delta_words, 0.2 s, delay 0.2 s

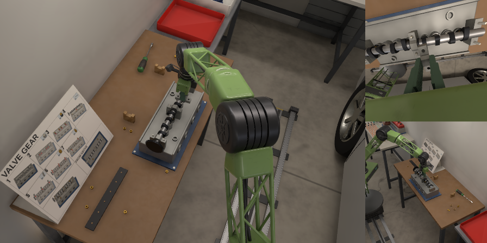R 111 1018 854, 0 100 0, 30 0 95, 17. Base. Camera 1205, 9 81 58, 99 -11 0

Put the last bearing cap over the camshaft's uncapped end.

R right 20 down 5 away 93 cw 3 close 9 B500500500
